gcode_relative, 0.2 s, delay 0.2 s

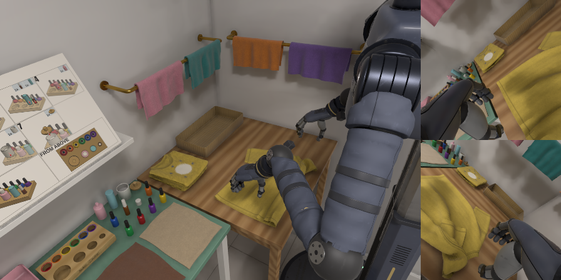R 248 -229 144, 8 0 -100, 100 4 8, 55, tips 15 12 124, 21 82 125, 4 82 125, -13 82 121, -28 85 110. L 368 146 143, 0 0 -100, -98 22 0, 56, tips 15 -11 124, 21 -82 126, 4 -82 126, -12 -82 122, -28 -84 109. Base. Camera 123 816 858, 40 -71 -58, -89 -44 -8

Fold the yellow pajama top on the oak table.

T1 G91 G1 X0.0 Y0.0 Z0.0 A0.0 B0.0 C0.0 S55.0
T2 G91 G1 X0.0 Y-0.4 Z0.1
M100 (base) 0.0 0.0 0.1
